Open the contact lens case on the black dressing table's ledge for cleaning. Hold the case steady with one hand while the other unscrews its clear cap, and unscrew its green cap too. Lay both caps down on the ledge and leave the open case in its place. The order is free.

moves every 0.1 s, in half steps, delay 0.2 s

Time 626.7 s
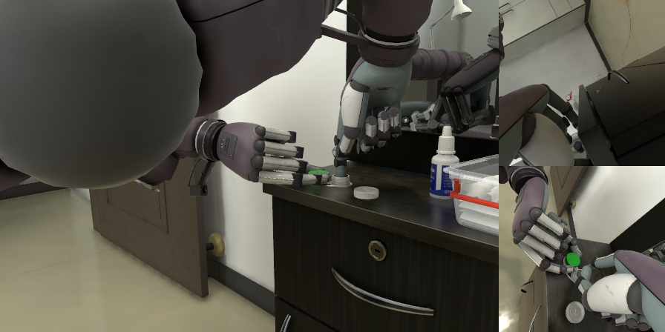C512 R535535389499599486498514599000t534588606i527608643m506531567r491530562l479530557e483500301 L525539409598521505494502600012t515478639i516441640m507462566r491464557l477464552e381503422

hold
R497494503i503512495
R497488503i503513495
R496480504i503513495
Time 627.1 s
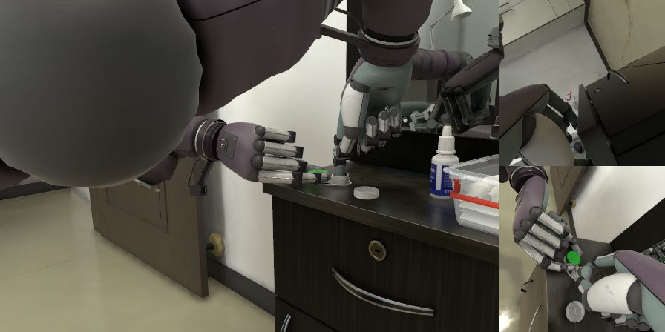C512 R535535389499599486499514599000t534588606i528612642m506531567r491530562l479530557e483500301 L525539409598521506494502600012t515479640i515442640m507462566r491464557l477464552e380503422

R496472504
R492460506504506501500i502512495
R483444509508516500500
R475434518513524501500i501504498e496482483
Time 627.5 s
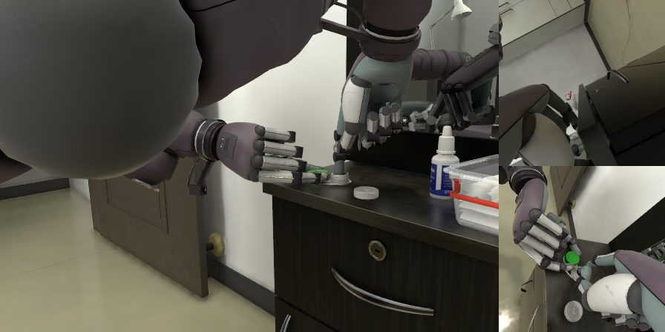C512 R535533389499599486499514599000t534588606i529616641m506531567r491530562l479530557e483498302 L525539409598521506494502600012t515480640i515442640m507462566r491464557l477464552e380503422

R470434530514530499500i499493503
R466442550517532499500i499492504
R462450571515534498500i499494503
R461462581515532498500i499497501e499484518
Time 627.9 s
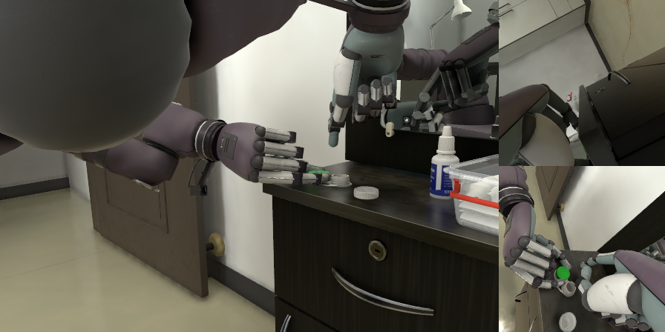C512 R532525392497600491509509599000t534588605i531624637m506531567r491530562l479530557e483496299 L525539408598521505495502600012t515479640i515442640m507462566r491464557l477464552e381503422

R464474581513526498500e501490528
R473484562510518498500
R482490538
hold
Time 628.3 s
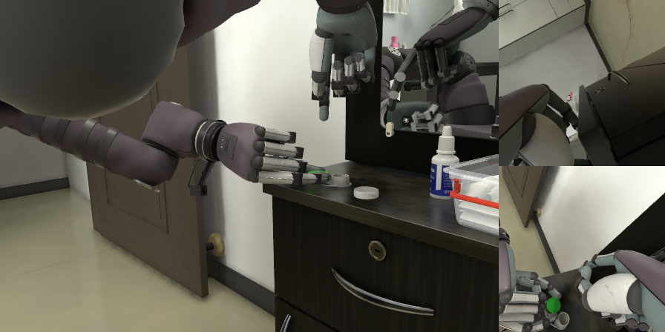C512 R526518406497600501528500596000t534588605i529617640m506531567r491530562l479530557e482492302 L525539408598521505495502600012t514479640i515442640m507462566r491464557l477464552e381503422

hold
Lt502483496i502512496
hold
hold
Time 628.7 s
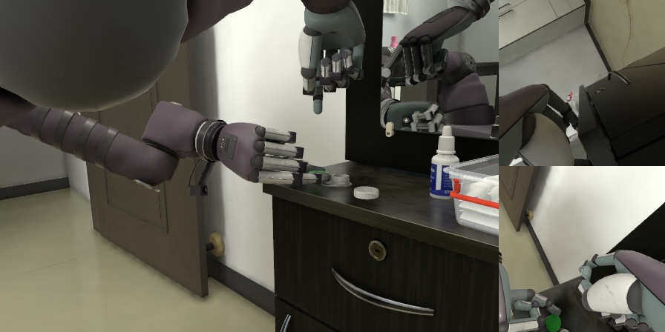C512 R525517409498600502531498595000t534588605i529617640m506531567r491530562l479530557e482492303 L525539408598521505495502600012t514479640i515441640m507462566r491464557l477464552e381503422

Rt500492510i499499501m500499505
Rt497465530i497496501m499502530r500500501
Rt488420537i495494500m500531561r500501504l500500502
Rt484407524i496493500m501564564r500502507l499501504
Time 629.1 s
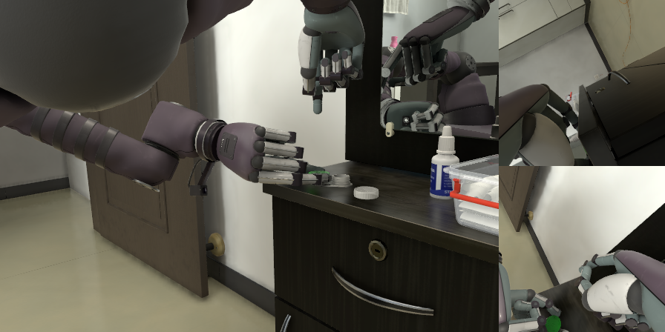C512 R525517409498600502531498595000t534584611i529617640m506530571r491530562l479530557e482492303 L525539408598521505495502600012t515478639i515440640m507462566r491464557l477464552e381503422

Rt484424503m501573540r500502507l499501505
Rt491458493m501550512l499501504
Ri499500500m500523501
hold
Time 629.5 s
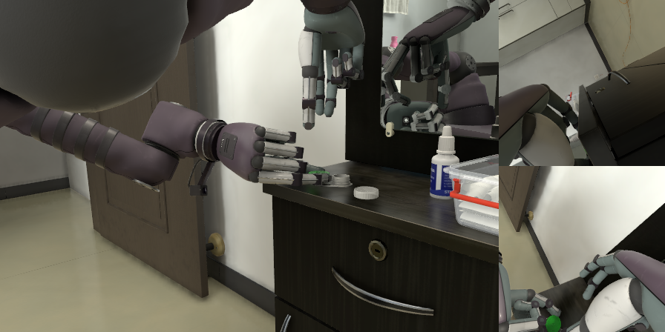C512 R525517409498600502531498595090t519493643i524610641m506587640r491532568l478531560e482492303 L525539408598521505495502600012t515478639i515440640m507462566r491464557l477464552e381503422

hold
R497498500500504500500t499505502i500494500m500494500 Lt501488497i501511496
R497498500500506500500t499511502i500488500m500488500 Lt500496499i500504499
R499500499500510500500i500488500 Lt500501500i500499500
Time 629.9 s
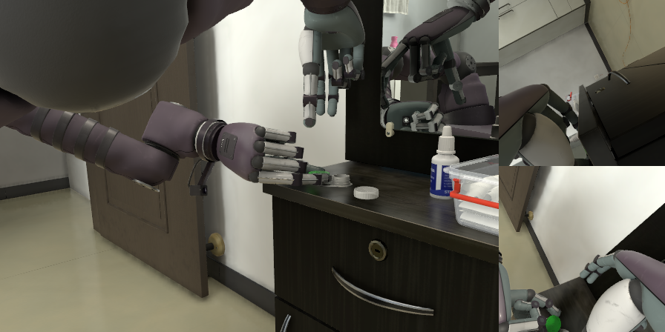C512 R525517409498600502531498595114t515477638i523608641m506608641r491532570l477532562e482492303 L525539408598521505495502600012t515478639i515440640m507462566r491464557l477464552e381503422

R499500499500512500500t500513501i500489500m500488500 Lt500503500i500497500
R499502499500514500500t500512500i500488500m500488500 Lt500505500i500495500
R497502500500514500500t500511500i500488500m500488500 Lt501517500i501482500m500502506r500502505l501502504
R497502500500516500500t500508500i500488500m500488500 Lt501517500i501482500m500503509r500504508l501504507
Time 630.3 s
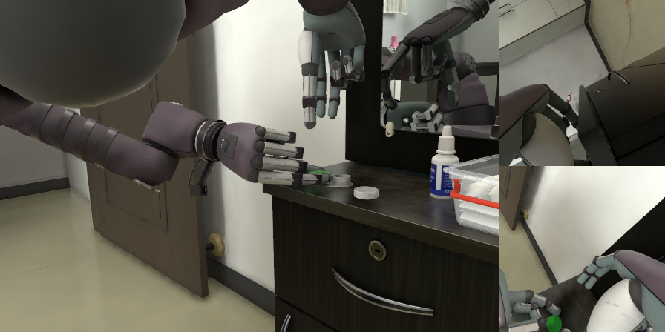C512 R525518409498600503536498593089t515491640i523594641m506594641r491532570l477532562e482492302 L525539408598521505495502600016t514480639i515438641m507462566r491464557l477464552e381503422

R499500499500516500500t500512500i500488500m500488500 Lt500512500m500503509r500503509l501503507
R499500499500516500500t500512500i500488500m500488500 Lt500503500i500496500m500500507r500501507l500501506
R499502499500514500500i500488500m500488500 Lm500500505r500501505l500500504
R497502500500514497500t500506500i500495500m500494500e500500497 L490498499501498499500m500499504
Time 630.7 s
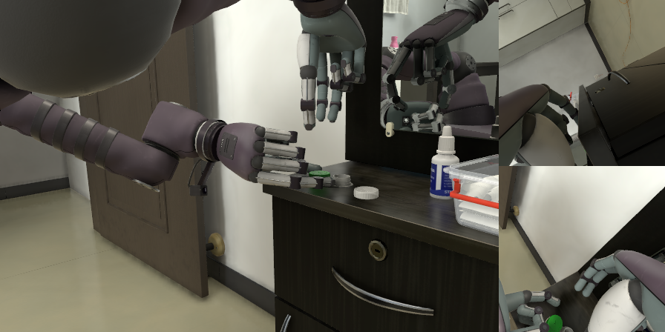C512 R525518409498600503545499589055t515507640i523577641m506576641r491532570l477532562e482490301 L525539408598521505495502600040t515497639i515419641m507466576r491467567l478468560e381503422

R497502500499514499500t500504500i500495500m500495500 L481496497501494496500l500501501
R497502500500514500500t500505500 L469496496501490496500r500500501e458514546
R497502500500514500500t500497499m500497499 L461494492500488494500e449524553
R497502500500514500500t500503499i500495499m500495498r500501498l500501498 L457494491503486494500
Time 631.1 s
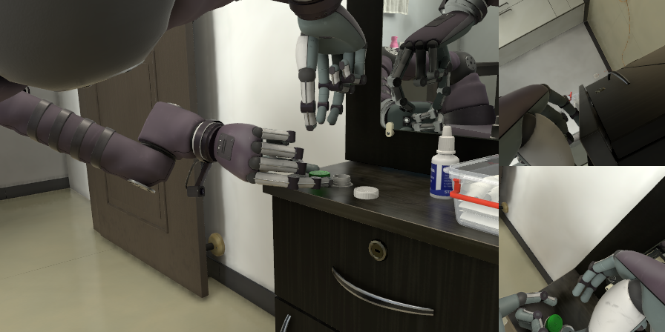C512 R525519409498600503551499586041t515513640i523569641m506569641r491532570l477532562e481490300 L523539408598520507493501600040t515497639i515419641m507465580r491468569l478468562e379503423

R497502500501514499500t500501500i500499500m500499500r500500501l501500500 L456492489503486494500
R499508499500510500500t500509499i500497499m500497499r500500499l500500499 L457490488503486494500
R499514499t500502500i500502500m500502501r500500501l500499501 L457490488503486494500
R499518499l500500501 L460492488503488494500
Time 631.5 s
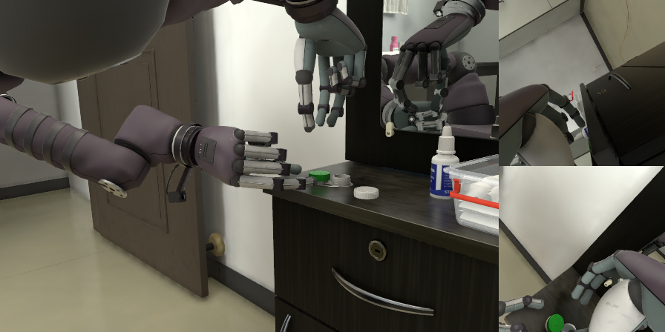C512 R525520409499600503558498581035t515516639i523566640m506566640r491532570l478532562e481489300 L516539407597517516484501599040t515497639i515419641m507465580r491468570l478469562e368510434

R497522500r500500501 L463490490503488494500
R497522500 L469490493503488494500
R497522500e503516497 L473490494501490496500
R499522499e504520498
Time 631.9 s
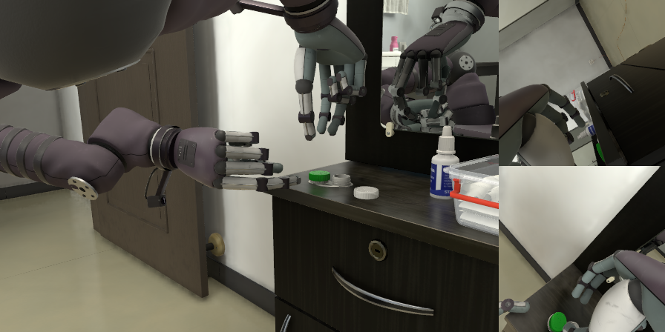C512 R525523409498600503559499581035t515517639i523567640m506567640r491532570l478532563e481490299 L511538406597514521478500598040t515497639i515419641m507465580r491468570l478469562e362522437

R499524499 L490494499500496497500
R499524499
R499522499
R497520500
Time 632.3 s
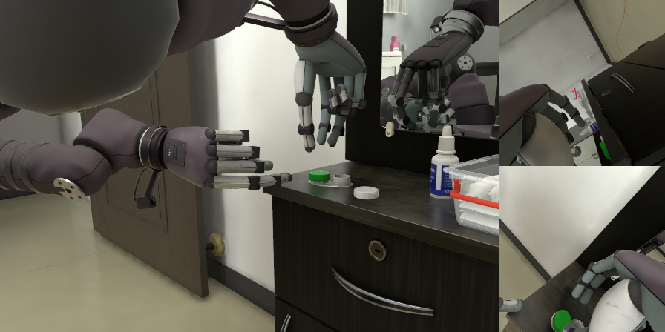C512 R525528409498600503559499581035t515517639i523567640m506567640r491532570l478532563e482493299 L508537406596512525474500597040t515497639i515419641m507465580r491468570l478469562e359532436

R497518500
R497516500
R497512500
R497508500
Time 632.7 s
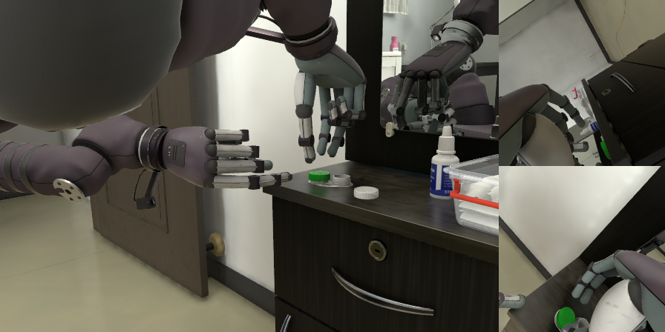C512 R525531409498600503559499581035t515517639i523567640m506567640r491532570l478532563e482494298 L508537406596512526474500597040t515497639i515419641m507465580r491468570l478469562e359533436

hold
hold
hold
hold
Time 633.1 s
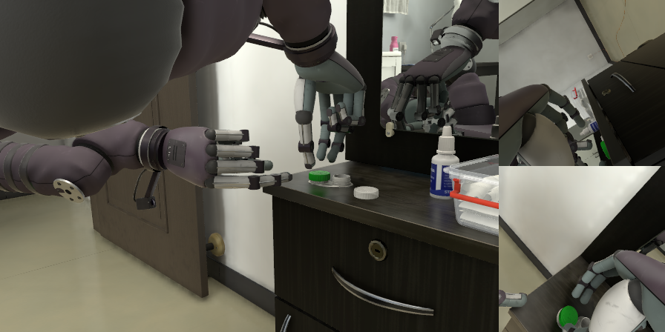C512 R525532409498600503559499581035t515517639i523567640m506567640r491532570l478532563e482494298 L508537406596512526474500597040t515497639i515419641m507465580r491468570l478469562e359533436

R500500497
R500502497
R501508496
R501510499
R501514499
R499516499
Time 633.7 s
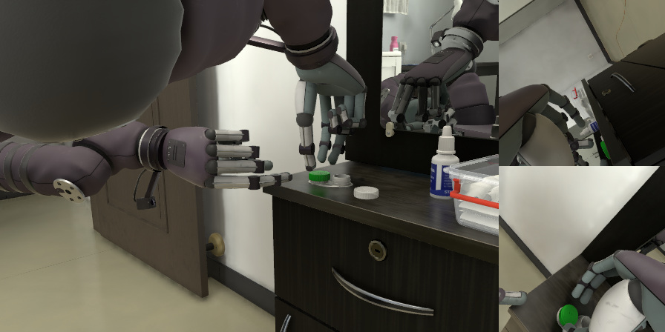C512 R525533409498600503559499581035t515517639i523567640m506567640r491532570l478532563e482495298 L508537406596512526474500597040t515497639i515419641m507465580r491468570l478469562e359533436

R499518499
R499518499e501518496
R499514499
hold
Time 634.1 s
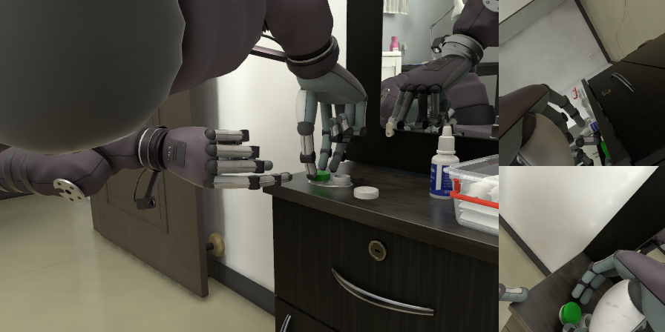C512 R525537409498600503558499581035t515517639i523567640m506567640r491532570l478532563e482496297 L508537406596512526474500597040t515497639i515419641m507465580r491468570l478469562e359533436

hold
Rt500505500i500496500m500495500
hold
Ri500496500m500495500
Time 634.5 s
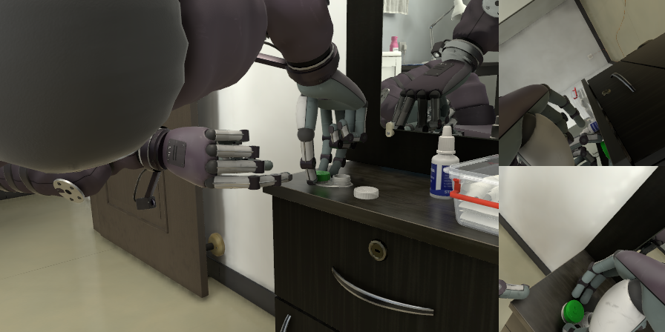C512 R525538409498600503559499581035t515517639i523567640m506567640r491532570l478532563e483498297 L508537406596512526474500597040t515497639i515419641m507465580r491468570l478469562e359533436

Rt500504500i500496500m500496500
Rt500499500i500496500
Rt500503500i500499500m500499499
Rt501509498i499498499m500497498r500500497l500500497
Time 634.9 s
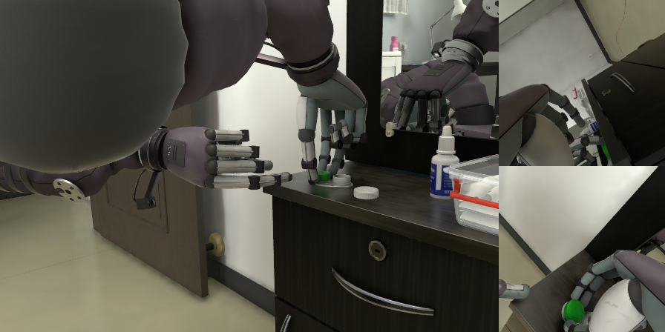C512 R525538409498600503559499581026t515521640i524562640m506561641r491532570l478532563e483498297 L508537406596512526474500597040t515497639i515419641m507465580r491468570l478469562e359533436

Rt501516496i499496498m500495497r500500496
Ri499494498m500494498l500500497
Rt501514497i499492498m500492497r500501496l500501497
Rl500501497
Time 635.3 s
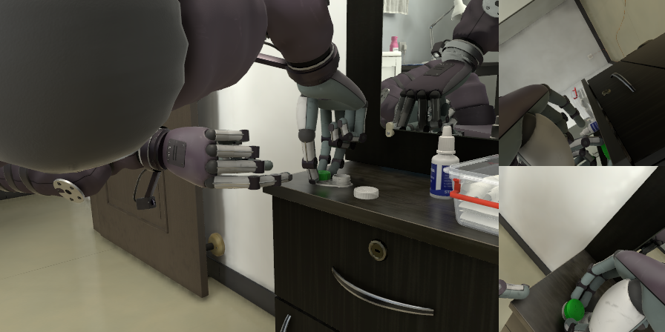C512 R525538409498600503559499581023t516524639i523562640m506561640r491532566l478532560e483498297 L508537406596512526474500597040t515497639i515419641m507465580r491468570l478469562e359533436

Rr500501497l500501497
Rt500514497r500501497l500501497
hold
Rr500501497l500501497
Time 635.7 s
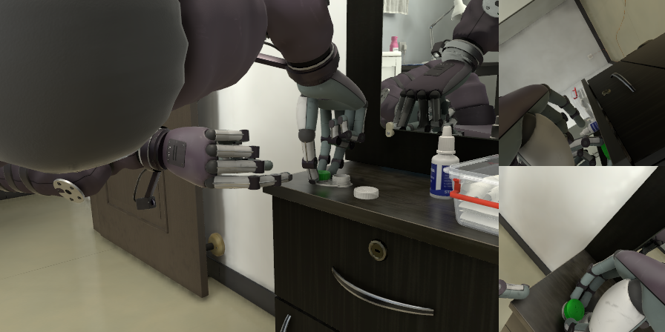C512 R525538409498600503559499581023t516524639i524562640m506560640r491533563l478533556e483498297 L508537406596512526474500597040t515497639i515419641m507465580r491468570l478469562e359533436

hold
R497496500500502500500r500501497l499501498
R499496501501510499500
R499496504501520499500
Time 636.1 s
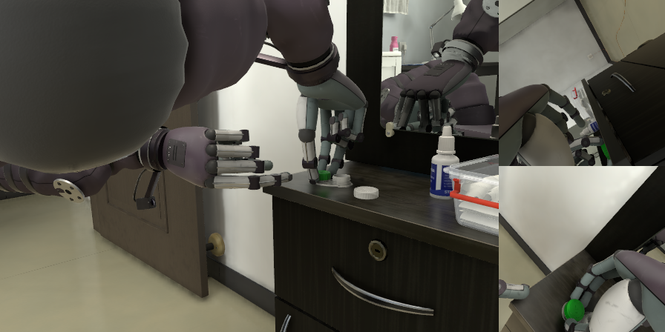C512 R525538409498600503559499581023t515524639i523561640m506560640r491535559l478534553e483498297 L508537406596512526474500597040t515497639i515419641m507465580r491468570l478469562e359533436

R499498504500532500500r500501499l500501499
R499498507500540500500
R498496509500546500500e501490523
R498496509499548499500e503494532
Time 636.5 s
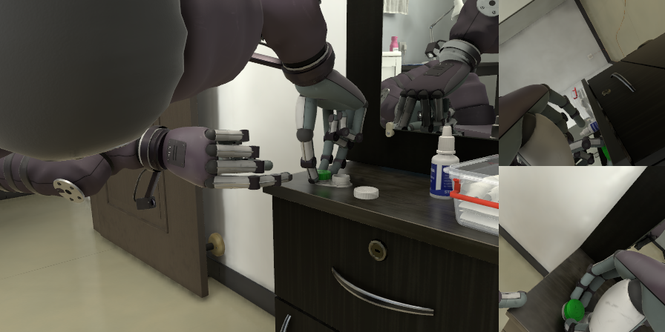C512 R525538409499600503568499574023t515524639i523561640m506560640r491536558l477535552e482497298 L508537406596512526474500597040t515497639i515419641m507465580r491468570l478469562e359533436

R499496510499550499500e502490534
R499498510499550499500e502492540
R499498510501550499500
R498498509500550500500
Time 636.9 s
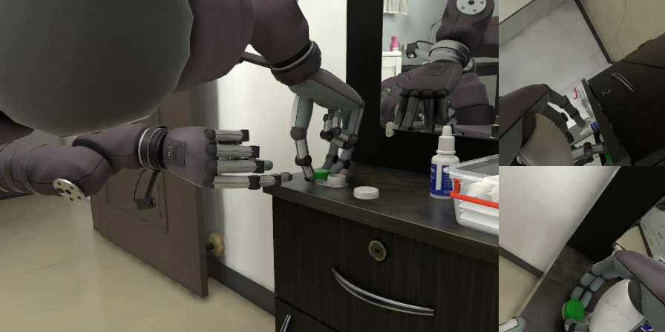C512 R525538411499600503585499553023t515524639i523561640m506560640r491536557l477536552e483495302 L508537406596512526474500597040t515497639i515419641m507465580r491468570l478469562e359533436

R499496507500548500500
R498496509499548499500
R499496507499546499500
R499498507499544499500e498500550
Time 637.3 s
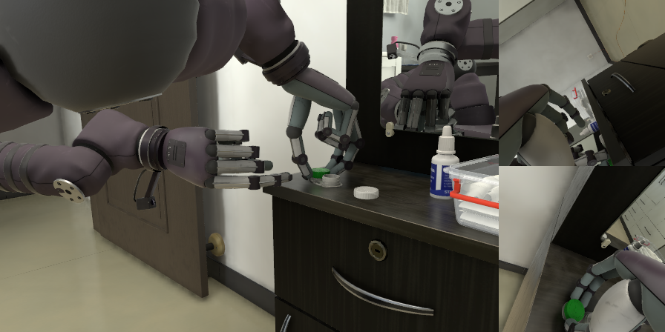C512 R526538412500600503596499528023t515524639i523561640m506560640r491536557l477536552e483493308 L508537406596512526474500597040t515497639i515419641m507465580r491468570l478469562e359533436

R499496507500538500500
R497498506500530500500
R497498503500520500500
hold
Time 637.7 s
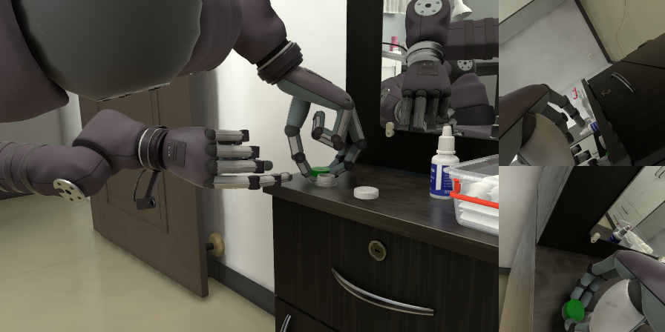C512 R526538413501600503600499503023t515524639i523561640m506560640r491536557l477536552e482492317 L508537406596512526474500597040t515497639i515419641m507465580r491468570l478469562e359533436

hold
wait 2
L503500500t500503500i500497500
L508500500
L516504501
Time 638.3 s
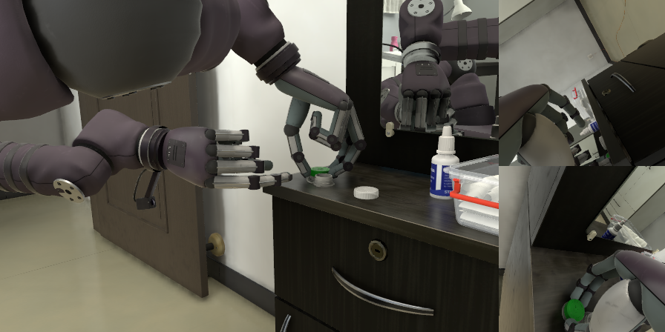C512 R526538414501600503600499498023t515524639i523561640m506560640r491536557l477536552e482492318 L508537406596512526474500597040t515497639i515419641m507465580r491468570l478469562e359533436

L520504502
L523504505
L524502503500498500500
L523502505
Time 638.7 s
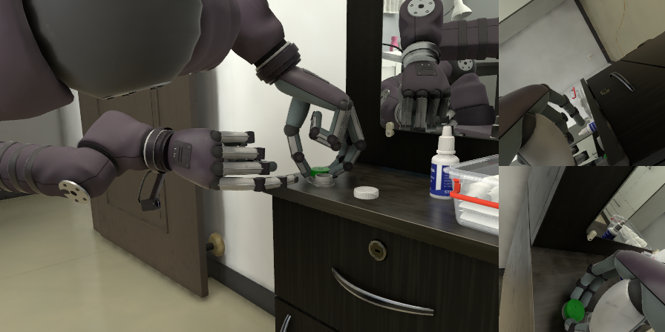C512 R526538414501600503600499498023t515524639i523561640m506560640r491536557l477536552e482492318 L511538406596512526474500597044t515499639i515417641m507465580r491468570l478469562e361531435

L524502506
L524502506501498501500
L527502506
L527502506
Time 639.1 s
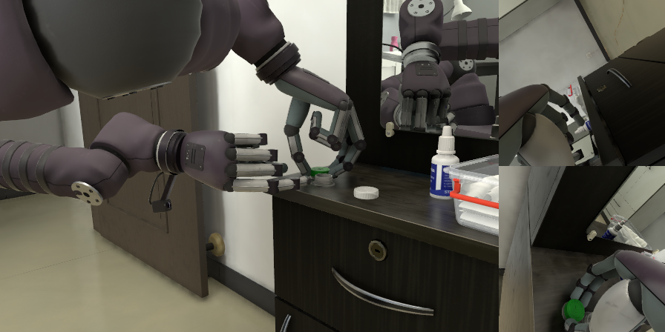C512 R526538414501600503600499498023t515524639i523561640m506560640r491536557l477536552e482492318 L515538407596513526474500596044t515499639i515416641m507465580r491468570l478469562e364530434

L526500507
L526498507499498501500
L524498506
L521498503
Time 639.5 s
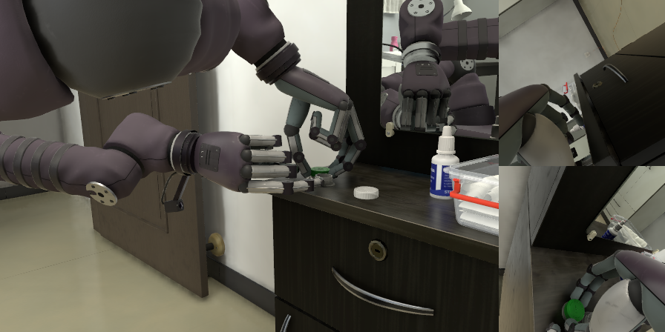C512 R526538414501600503600499498023t515524639i523561640m506560640r491536557l477536552e482492318 L519539408595513527473499596044t515499639i515416641m507465580r491468570l478469562e368527431

L517498505
hold
L504498501
hold
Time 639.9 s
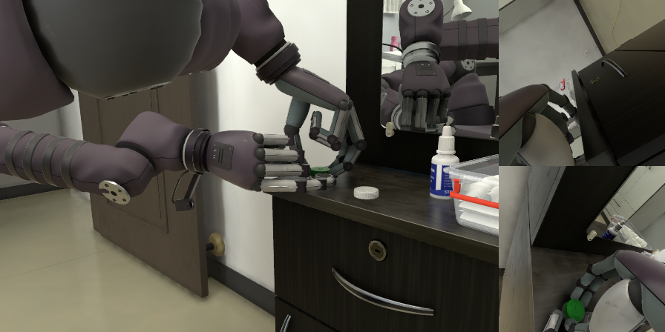C512 R526538414501600503600499498023t515524639i523561640m506560640r491536557l477536552e482492318 L524539409595514528472500596044t515499639i515416641m507465580r491468570l478469562e372523429

L499496499
Ri499492497m500493498
hold
hold
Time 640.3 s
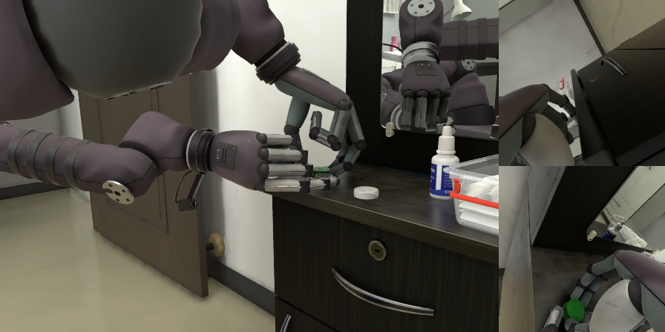C512 R526538414501600503600499498023t515524639i523561640m506560640r491536557l477536552e482492318 L524539409595514528472500596044t515499639i515416641m507465580r491468570l478469562e372523429

hold
Rt501517496i498491497m500492497 L499498499t500495500i500505500
Rt502523493i498488495m499489495 L499498499503498500500
Rt502524493 Li500505500
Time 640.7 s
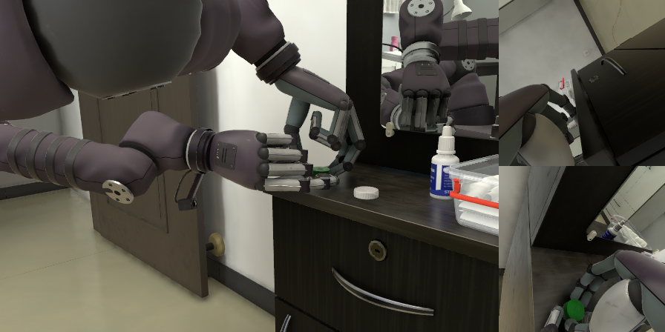C512 R526538414501600503600499498023t515523639i524561640m506560641r491536557l477536552e482492318 L524539409595514528472500596043t515499639i515417641m507465580r491468570l478469562e372523429

Rt502525493i498487495m499488495 Li500505500
Li500505500
Lt500499500i500505500
Lt500497500i500500499
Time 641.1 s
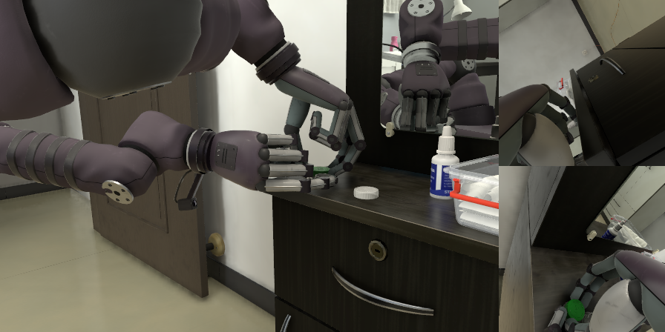C512 R526538414501600503600499498022t515524639i524561640m505560640r491536557l477536552e482492318 L524539409595514529471498596035t515494640i515424641m507465580r491468570l478469562e372524428

Lt500498500
Lt500495500i500508498m500500499r500500499
Lt501487499i501518496m500500496r500500497l500499497
Lt501477497i502527493r500500496l500500497
Lt501474497i502526493m500500496r500500496l500500497
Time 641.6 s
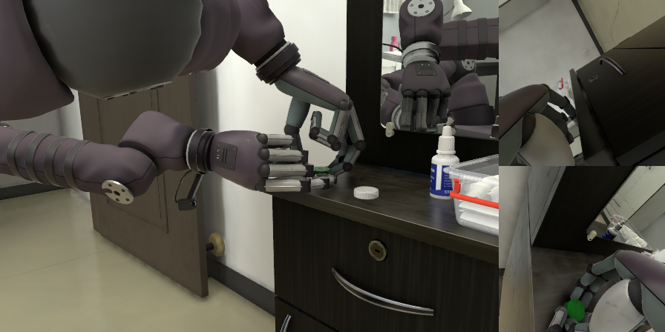C512 R526538414501600503600499498021t515524639i524561640m505559640r491536557l477536552e482492318 L524539409595514529471498596033t515493640i515425640m507465579r491468570l478469562e372524428

Lt501473496i502526493m500500496r500499496l500499497
L499498499m500500496r500499496l500499497
Lt502473496m500500496r500499497l500499497
Rt499525492m501490496 L499498499500500500500m500500496r500499497l500499497
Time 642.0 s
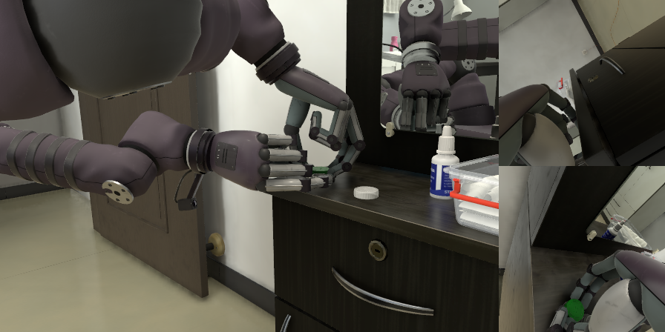C512 R526538414501600503600499498021t517524639i524561640m505559640r491536557l477536552e482492318 L524539409595514529471498596031t515492640i515429640m507464574r491468565l478468559e372524428

Li503526492m500500496r500499497l500499497
R497496500
Lm500499497r500499497l499499498
Rt498525493
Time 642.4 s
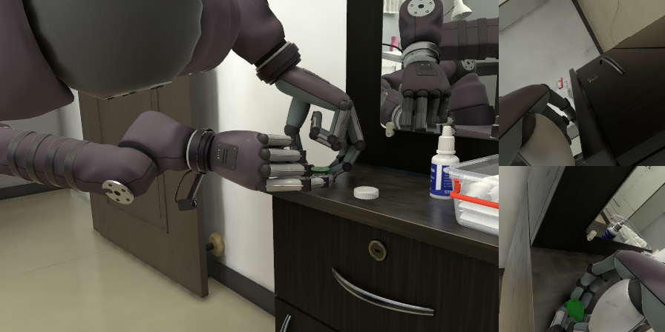C512 R526538413501600503600499498021t517524639i524561640m506559640r491536557l477536552e482492318 L524539409595514529471498596030t515492640i515428640m507464569r491466561l478466554e373525428

hold
Lm500499499r500498499l500499499
L497500497
hold
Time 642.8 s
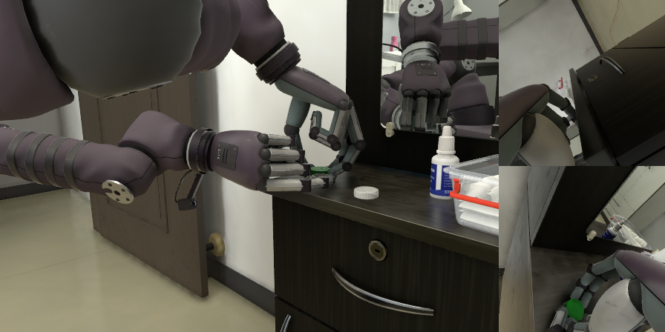C512 R526538414501600503600499498021t517524639i524561640m506559640r491536557l477536552e482492318 L524539409595514529471498596031t515492640i516428640m507463566r491465558l477465553e373525428

hold
R497498500500496500500t498530490i498485494m500487494 Lt502468494i502530490
R497498500500492500500t499536487i497482493m499484493 Lt503462491i503536486
R497496500500488500500t499537486i497481492m499483492 Lt503460490i504537485
